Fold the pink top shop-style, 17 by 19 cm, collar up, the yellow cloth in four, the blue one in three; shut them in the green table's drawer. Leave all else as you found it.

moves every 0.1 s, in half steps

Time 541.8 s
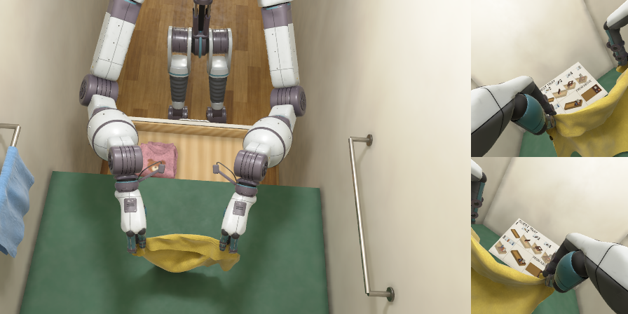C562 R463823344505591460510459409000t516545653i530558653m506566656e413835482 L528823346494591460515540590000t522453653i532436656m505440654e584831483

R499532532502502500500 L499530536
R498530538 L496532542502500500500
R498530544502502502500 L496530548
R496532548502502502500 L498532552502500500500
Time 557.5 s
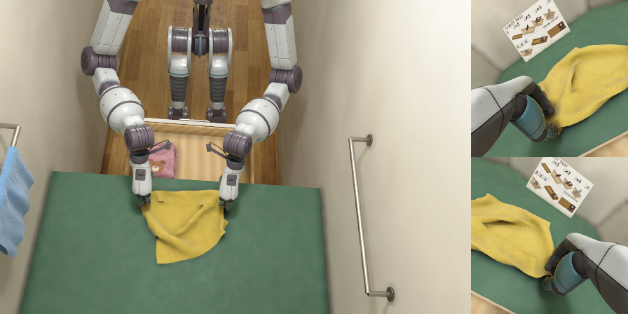C562 R457892410500600499498499400014t521541654i530575655m506574655e402859535 L531891409499600500502500600022t521470654i530426655m506427655e590860532

R500504494t500506500i500494500m500495500 L500506492t501497499i500507499m500506500
R500504494t500506500i500494500m500495500 L500506494i500507499m500506500
R500504494t500506499i500493499m500494499 L500506494i500506500m500506500
Rt500507499i500493499m500494499 L500506492i500506500m500506500
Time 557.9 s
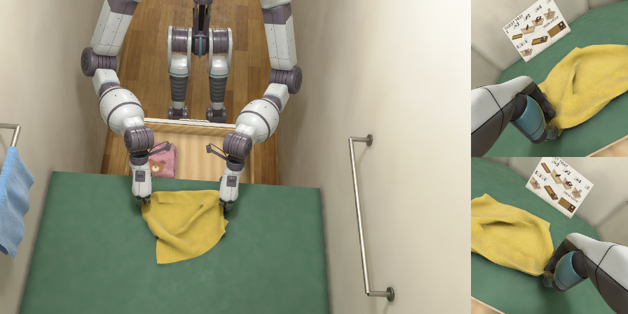C562 R457892408500600499498499400003t521545654i530569655m506568655e402859534 L531891408499600500502500600017t521471654i530433655m506434655e590860531

R500504496t500504499i500493499m500495500 Li500506499m500505499
Rt500503499i500498499m500495500 L498504498t501484497i500507497m500503498
Rt500505499i500497499m500497500 Lt502474494i499512494m500506496
Rt501515496i500491497m501497498 Lt503469491i499515493m501507496
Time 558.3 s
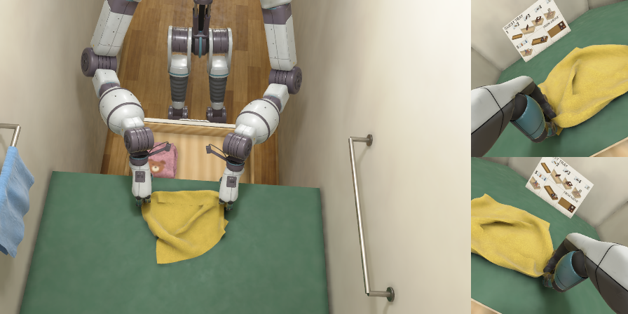C562 R457892408500600499498499400001t521544655i530567655m505564655e402859533 L531891408500600500502500600002t521463653i530441653m506439653e590860531

Rt502525491i499485494m501494496 L500504498
Rt503532488i499480492m501492495 Lt503477492m501506497
R500506500 Lt503477493i497514494m500505498
Lm500505498
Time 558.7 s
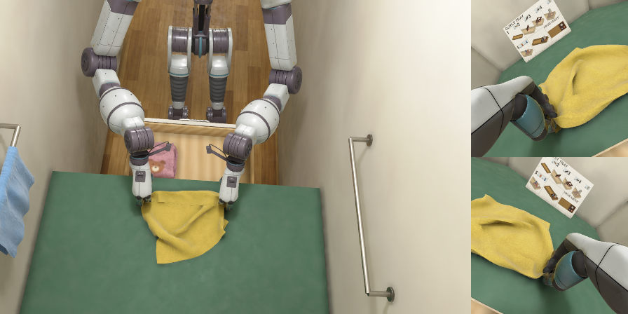C562 R457891408500600499498499400000t522547654i531566655m506563654e402859534 L531891408500600499502501600000t522459652i532441653m507442652e590860531

Lt503477492i496515493m500506498
Lt504479493m500503499
hold
Lt506480493i500518492
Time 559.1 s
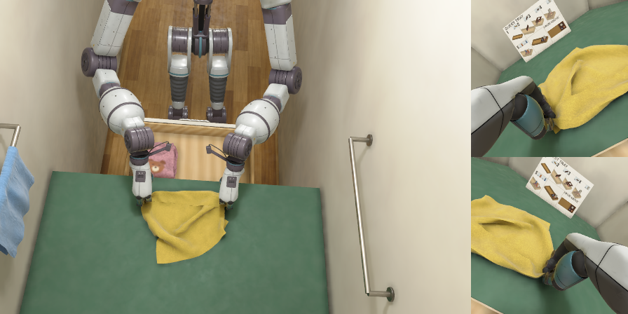C562 R457891408500600499498499400000t523548654i532566655m506563653e402859534 L531892408499600499502501600000t517454651i528439654m506445652e590860531

hold
hold
R498498498 L500494498t506479493
R498488498500500500500 L500484498498498500500
R498478496498500500500 L500476496
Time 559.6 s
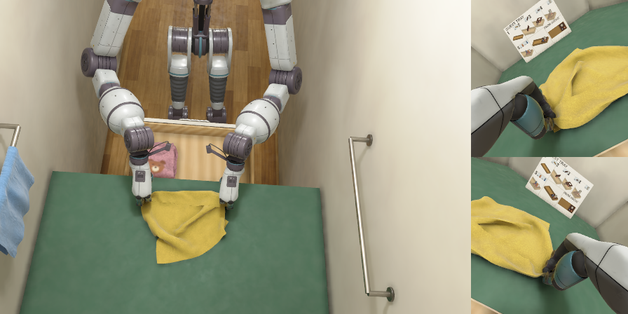C562 R457890408500600499498499400000t523548654i532566655m506563653e402859533 L531890407499600499502501600000t518454651i528439654m506444652e590860531

R498470496496498500500 L500472496498498500500
R498466494496498500500 L500466494496500500500
R498462492496498500500 L500462494494500500500
R498456490494498500500 L502458490494500500500e509490484
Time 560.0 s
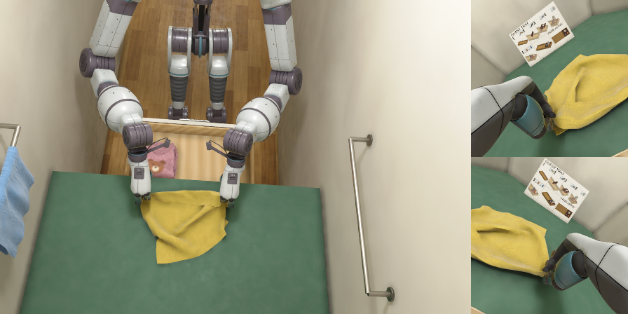C562 R457884407500600496499496400000t523548654i532566655m506563653e401858531 L531884406500600496501504600000t518454651i528439654m506444652e590860529

R499454486494498500500 L501454486494500500500
R497454482494496500500 L501454482494502500500
R497456480494496500500 L501458480494502500500
R497460478494496500500 L503458476494504500500
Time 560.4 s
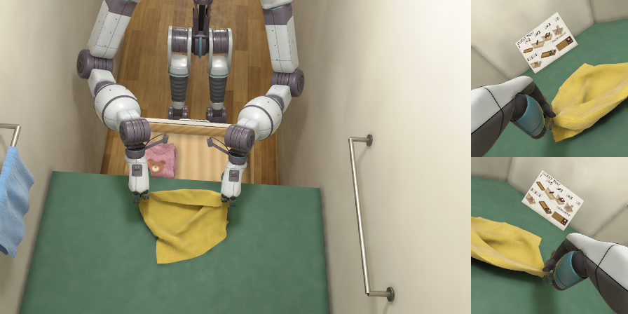C562 R456872402500600491502491400000t523548654i532566655m506563653e400856528 L532872402500600491502509600000t518454651i528439654m506444652e591857525

R499464478494498500500 L501462476494504500500
R499470480496498500500e493488478 L501470478496504500500
R499474482496498500500 L501476482496504502500
R499480484496498500500 L501480486496502502500
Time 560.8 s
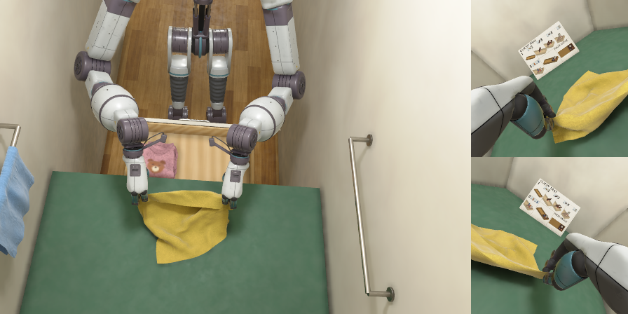C562 R456865398501599487503487401000t522548654i532566655m506563653e398854523 L532865397499599487505513599000t518454651i528439654m506444652e592855520

R498486488496498500500 L500484488496502500500
R498490492
hold
hold
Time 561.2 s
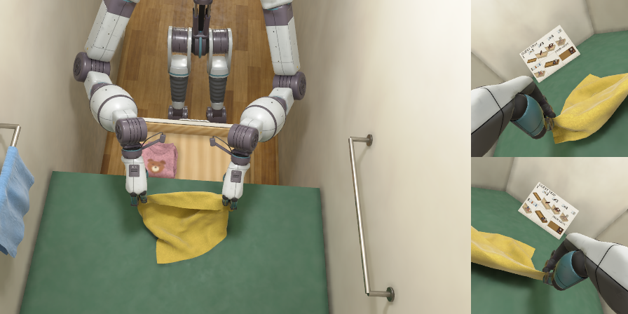C562 R456863395501599485504485401000t522548654i532566655m506563653e398853522 L532863395499599485506515599000t518454651i528439654m506444652e592855519

hold
hold
hold
R500504500
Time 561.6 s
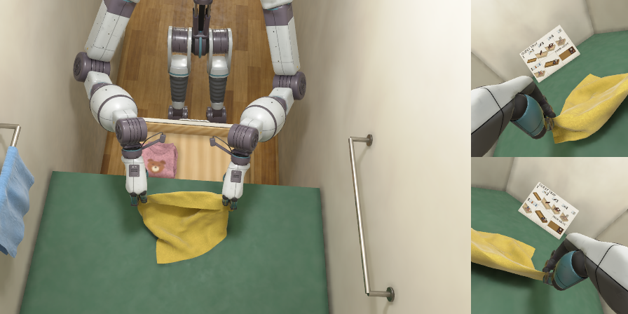C562 R456863396501599485504485401000t522548654i532566655m506563653e398853522 L532863395499599485506515599000t518454651i528439654m506444652e592855519

L500502500
hold
hold
hold
R500492496 L502492496
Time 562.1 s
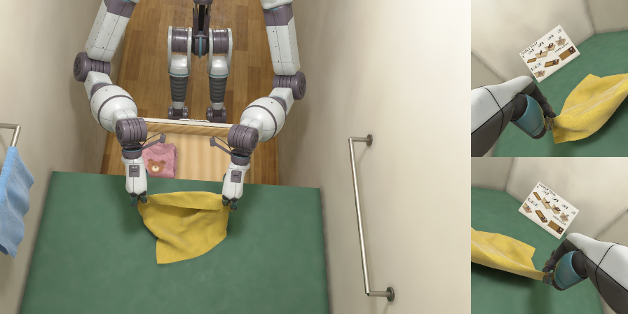C562 R456863396501599485504485401000t522548654i532566655m506563653e398853522 L532863395499599485506515599000t518454651i528439654m506444652e592855519

R500482490498498500500 L502482492498500500500
R503476486496498500500 L502476490496500500500
R503478486496498500500 L502478492496498500500
R501474484496498500500 L502474492496498500500
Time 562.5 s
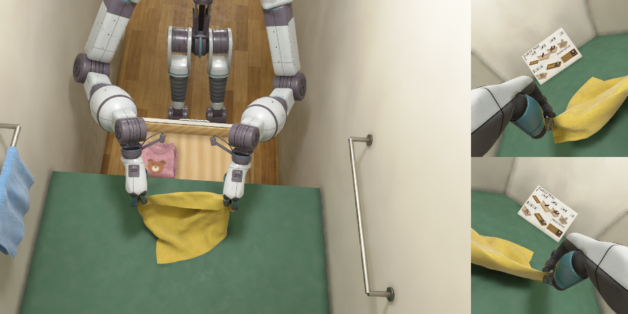C562 R456859393501599483506483402000t522548654i532566655m506563653e398852519 L532859393499599483505517598000t518454651i528439654m506444652e592854517

R501470482496498500500 L502470492496498500500
R503470480496496500500 L502470490496498502500
R505468478494496500500 L504468488496498502500
R505464474494496500500 L505464486494498500500
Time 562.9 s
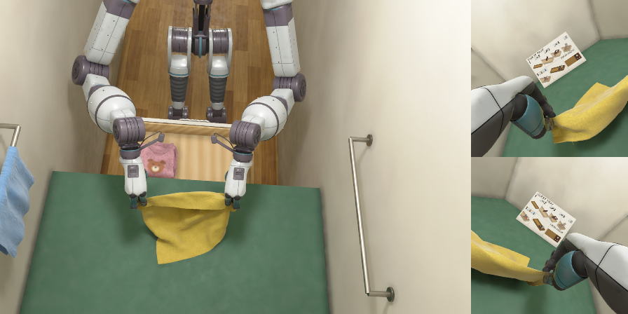C562 R457852388502598480508480402000t522548654i532566655m506563653e399850515 L533852391499598480504520598000t518454651i528439654m506444652e592853515

R505462472494496500500 L505462484494496500500
R505458470494494500500 L507460484494496500500
R507456466492494498500 L507456484492496500500
R508454462492494498500 L507454482492496500500
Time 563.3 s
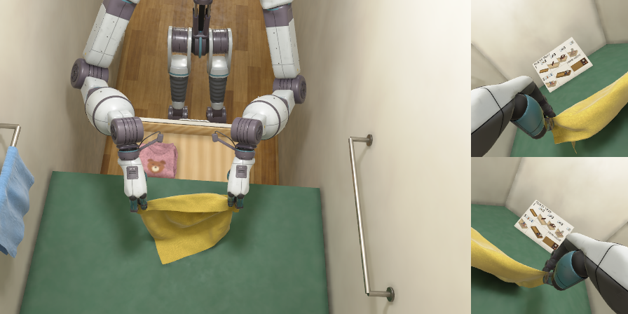C562 R458843381503597475512475404000t522548654i532566655m506563653e399847508 L535843387500597475501525597000t518454651i528439654m506444652e591851511

R510454460492494500500 L509454482492494500500e501486476
R512452458492492500500 L509452480492492500500
R512452454492490498500 L509454480492492500500
R512452452492490498500 L509452478492492500500
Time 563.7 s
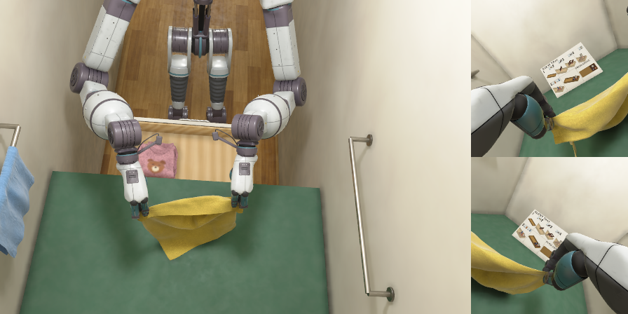C562 R460834373505596471516471406000t522548654i532566655m506563653e401843499 L536834384501595470497530595000t518454651i528439654m506444652e590848506

R514452451492492498500 L511452478492492500500
R516454449492490498500 L511456478492490500500
R518456447492490498500 L513456479492490500500
R518456447492488498500 L513456479494490500500
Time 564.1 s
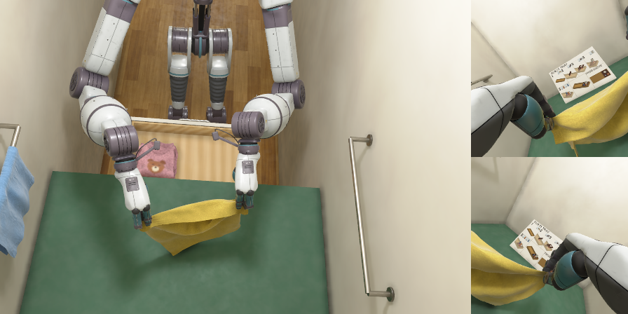C562 R464824362508594467523465409000t522549654i532566655m506563653e404837489 L539824379503594465491535593000t518454652i528439654m506444652e588845501

R520458447492488498500 L511458480494488500500
R520460447492488498500 L511460480492488498500
R522464449492488498500 L511466482494488498500
R522466451494488498500 L511466482494488498500
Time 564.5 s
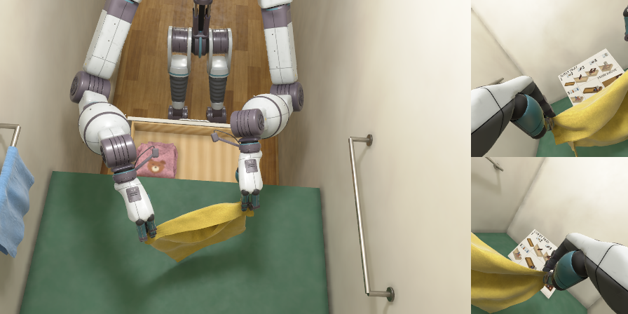C562 R468815350513592463530461413000t522549654i532566655m506563653e407830480 L541815374507592461483540590000t518454652i528439654m506444652e585842495

R522468453494490498500 L511468482494488498500e495484480
R520472457494490498500 L511472484494490500500
R520476459494490498500 L511474486496490500500
R520478461496490498500 L509480486496490498500
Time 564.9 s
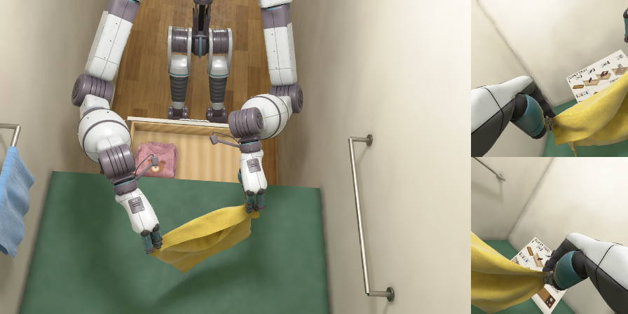C562 R474807339518590460537457418000t522549654i532566655m506563653e411823472 L544807370512590458475543587000t518454652i528439654m506444652e584839491

R519480465496492498500 L507480486496490498500
R517482469496492498500 L506482488496492498500
R515484471496492498500 L506484490498492500500
R513484473496494500500 L506486492498492500500
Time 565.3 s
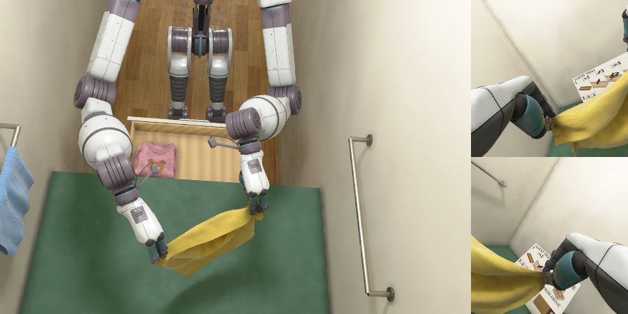C562 R478803332522589460542454422000t522549654i532566655m506563653e415817467 L546804367515589457470546584000t518454652i528439654m506444652e581837488

R513486475498494500500 L504486492498494498500
R513488477498494498500 L504490492498494498500
R513490479498494498500 L504490492498494500500
R508496488 L502494496498496500500
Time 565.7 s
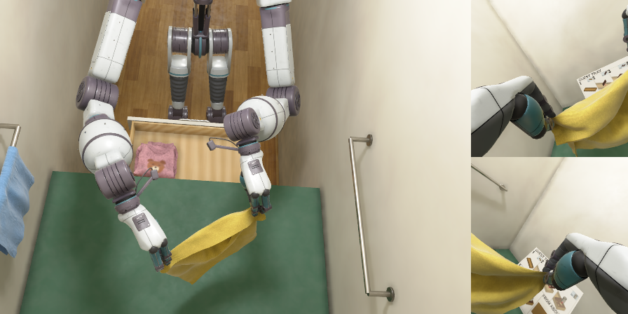C562 R481801326524588460545453424000t522549654i532566655m506563653e418813463 L547801365518588457466547582000t518454652i528439654m506445652e580836486

R502498496
hold
hold
hold
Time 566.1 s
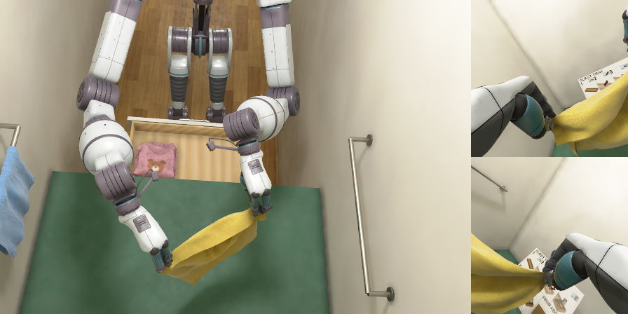C562 R481800326524588459545453424000t522549654i532566655m506563653e419812462 L547800365518588456466548581000t518454652i528439654m506445652e580836486

hold
R500502498 L500502498
R500502498 L500502496
hold
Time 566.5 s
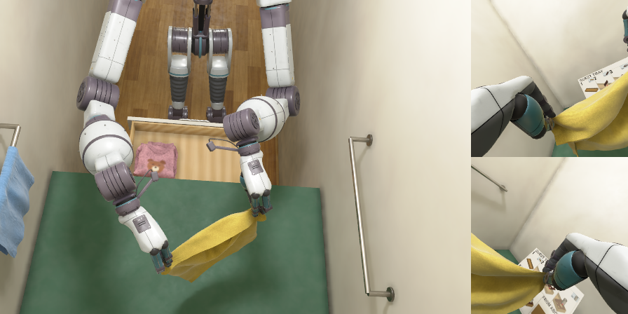C562 R481801325524588459545453424000t522549654i532566655m506563653e419812462 L547801365518588456466548581000t518454652i528439654m506445652e580836486

hold
hold
Re512506500
R500500498e534518501
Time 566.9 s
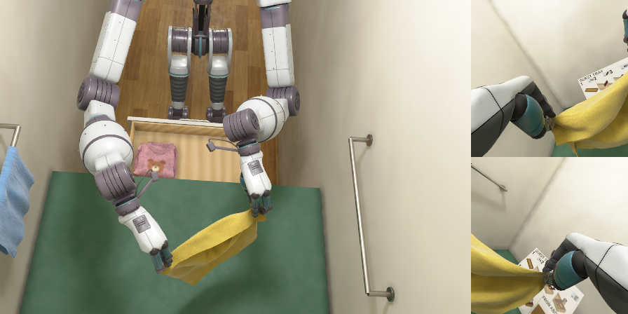C562 R481801325524588459545453424000t522549654i532566655m506563653e420813462 L547801365518588456466548581000t518454652i528439654m506445652e580835486

Re552526502
R502502500e560526502
Re562522502
R500496500e562518500
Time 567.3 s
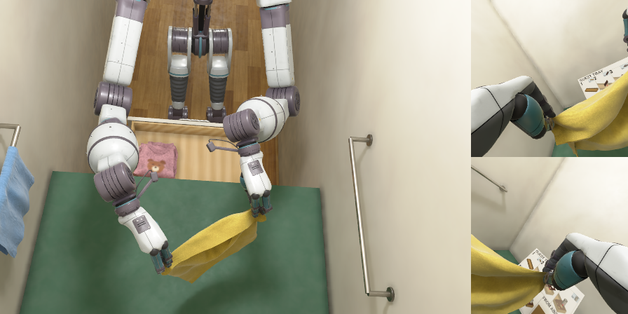C562 R481801325525588460545453425000t522549654i532566655m506563653e432818463 L547801365518588456466548581000t518454652i528439654m506445652e580836486

Re564516503
Re552510502
R500498500
hold
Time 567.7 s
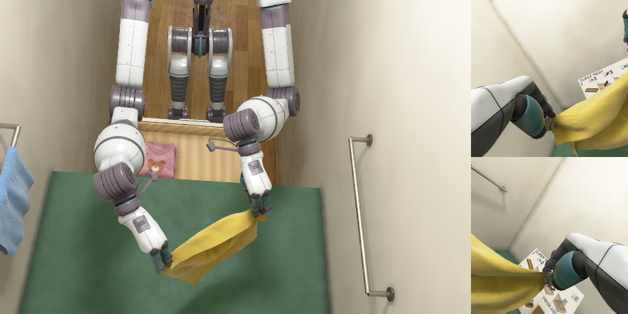C562 R481801325525588459545452425000t522549654i532566655m506563653e442820463 L547801365518588456466548581000t518454652i528439654m506445652e580835486

hold
hold
hold
hold
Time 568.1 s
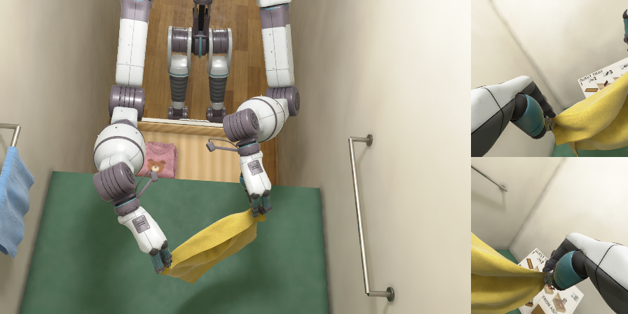C562 R481801325524588460545453424000t522549654i532566655m506563653e442820463 L547801365518588456466548581000t518454652i528439654m506445652e580836486

hold
hold
hold
hold
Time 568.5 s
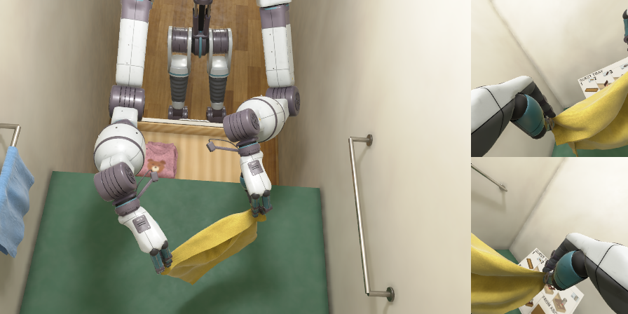C562 R481801325524588460545453424000t522549654i532566655m506563653e442820463 L547801365518588456466548581000t518454652i528439654m506445652e580836486

hold
hold
hold
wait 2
R500508500 L500510500
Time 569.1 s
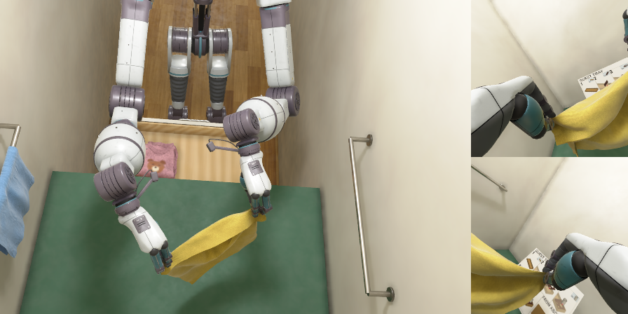C562 R481801325524588460545453424000t522549654i532566655m506563653e442820463 L547801365518588456466548581000t518454652i528439654m506445652e580836486

R500518500e486506505 L500518502
R500526500e478508507 L500524502502500500500
R498524500e478506505 L498522500
R500522502502500500500e478504507 L498522500
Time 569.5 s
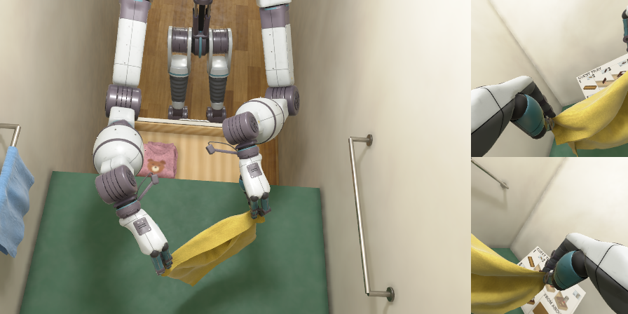C562 R481806325524588460545453424000t522549654i532566655m506563653e438821464 L547806365518588457466547581000t518454652i528439654m506445652e580837488

R498526504e478506507 L498526502502500502500
R498526504e478506507 L498524504
R498526504e476506507 L498526506
R496524506502500502500e468504509 L496526508502500500500
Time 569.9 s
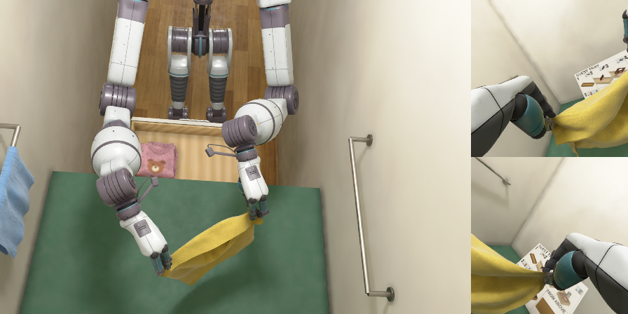C562 R481812326524589461545454424000t522549654i532566655m506563653e433823466 L547812366517589458465546582000t518454652i528439654m506445652e580840490

R494526510e462502510 L494526510
R489526516e465510515 L491526516502500500500
R487526523502500500500 L487526521502502500500
R483530529 L483528529502502502500
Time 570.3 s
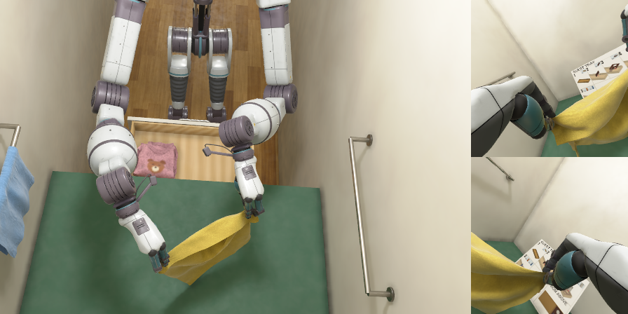C562 R479817330522590462546456423000t522549654i532566655m506563653e426825469 L544817369517590459466544583000t518454652i528439654m506445652e580843494

R481526533502500500500 L481526533502502502500
R476528537504502502500 L478528537504502500500e503518524
R476532541 L476530541504502500500
R476534541504500502500 L476534541504502502500
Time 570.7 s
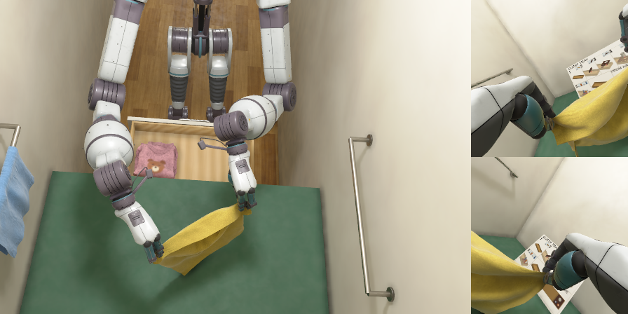C562 R474823338521590463545457422000t522549654i532566655m506563653e421832476 L540823377516591460467542584000t518454652i528439654m506445652e580847500

R476536539 L476534539504502502500
R476536537504502500500 L478538537504504500500
R478542537504502500500 L478540537504504500500
R479542535504500502500 L478542537504504500500
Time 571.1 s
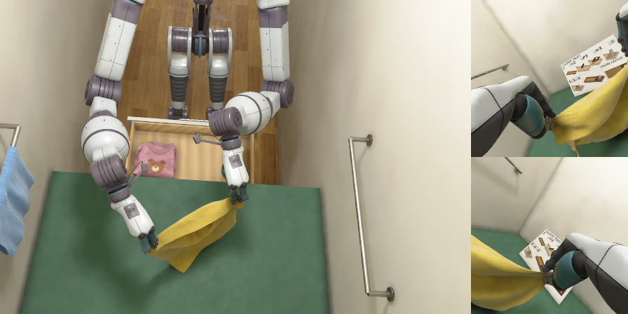C562 R468833347520592465545460420000t522549654i532566655m506563653e416838484 L534832387513592463469540586000t518454652i528439654m506444652e579853507

R479542535504500502500 L479542535504504502500e505518534
R479542535 L479542535504506502500
R478544537504500502500 L479544535
R479544535 L479544535504504500500
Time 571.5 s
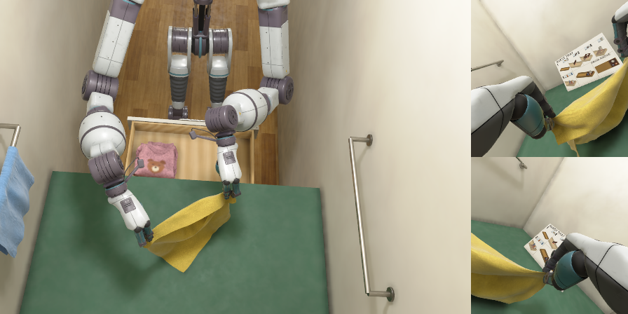C562 R463842355518593467545462419000t522549654i532566655m506563653e412843493 L529842395511593464472538588000t518454652i528439654m506444652e579857515

R479542533504502502500 L479542535504506500500
R481542533 L481540535504504502500
R481540533504500502500 L483540533504504502500
R481538531504500502500 L481540531e503512530
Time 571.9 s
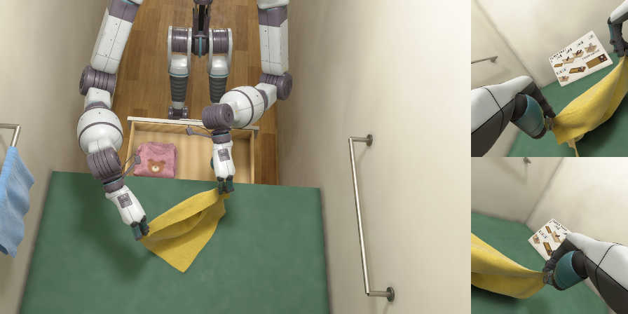C562 R459851363517594469545465418000t522549654i532566655m506563653e408847501 L525851402509594466474535590000t518454652i528439654m506444652e579860523

R481538529504500502500 L481538529504502500500e503510526
R483538529504500502500 L483536529
R485532527504500502500 L485532525504500502500
R485532525504502502500e497512528 L485532525504502502500
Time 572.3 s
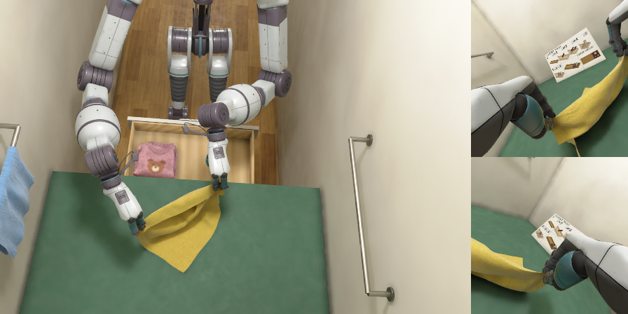C562 R456858368515595471546467417000t522549654i532566655m506563653e404849508 L522857408508594468475533591000t518454652i528439654m506444652e579863529

R485530523504502502500 L487530523504502500500
R487528521 L487528521504500500500
R487526520504500502500 L487528520504500502500
R489526518 L489524518504500502500
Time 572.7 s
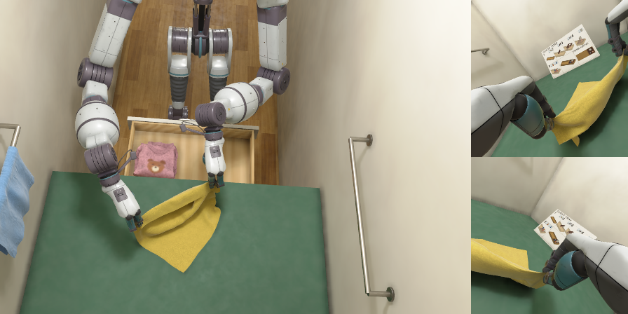C562 R452865374514596474545470416000t522549654i532566655m506563653e403851513 L518864413507595471475530592000t518454652i528439654m506444652e578864534

R491522516502500500500 L489522518
R491520516504500500500 L491520516502500500500
R491518516504500502500 L491518516502502500500
R491516514 L491516514504502500500e504502506
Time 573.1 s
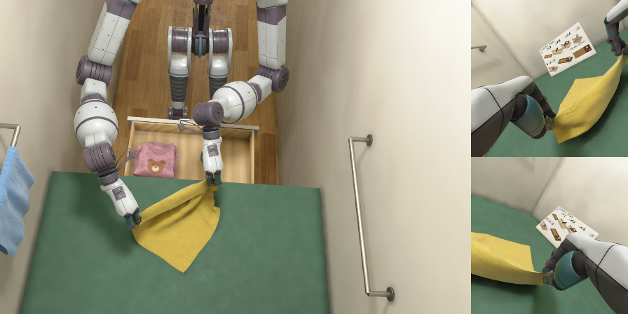C562 R450869377513596475546472415000t522549654i532566655m506563653e401852516 L516869417507596473476528593000t518454652i528439654m506444652e577865537

R493518514502502502500 L491518514
R494518512 L494516512
R494514510502500500500 L494514510502500500500
R496508506 L496508506
